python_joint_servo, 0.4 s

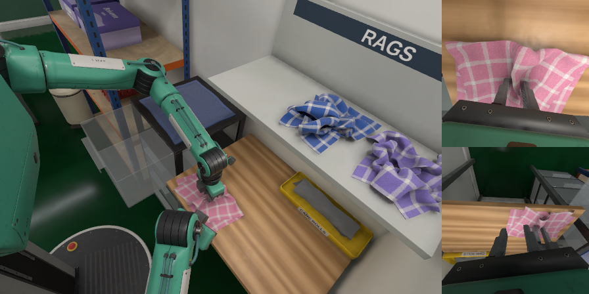R joints 33 41 -50 127 42 -87 28, 492 -135 916, 35 24 -90, -57 82 0, 34. L joints 71 17 -98 86 72 -76 -96, 564 11 818, -1 1 -100, 20 -98 -1, 26. Torso joints 690. Base. Camera 400 -368 1575, 29 59 -76, 94 -34 9
right.servo_j([0.575, 0.708, -0.872, 2.222, 0.726, -1.522, 0.495])
right.gripper.move(0.034)
left.servo_j([1.244, 0.293, -1.708, 1.505, 1.265, -1.334, -1.669])
left.gripper.move(0.026)
torso.move(0.690)
base.move(0.000, 0.000, 0.000)

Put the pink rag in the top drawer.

right.servo_j([0.575, 0.708, -0.872, 2.221, 0.726, -1.521, 0.494])
left.servo_j([1.232, 0.293, -1.715, 1.527, 1.248, -1.330, -1.643])
